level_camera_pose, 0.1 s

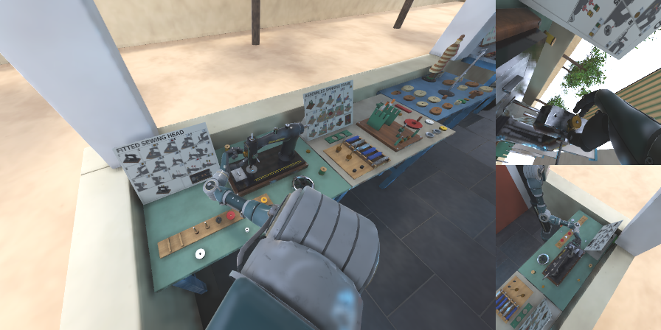R -24 612 566, 87 -2 50, -49 -17 86, 35, tips 15 22 124, 24 72 125, 6 72 125, -10 41 66, -21 39 60. Base. Head -57 50. Camera 797, 0 77 64, 100 0 0
R494653392587498550451483586035t500500500i500500500m500500500r500500500l500500500 B500500500 E500500

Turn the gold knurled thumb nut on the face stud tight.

R494653392587498549451483586027t500504500i500495500m500496500
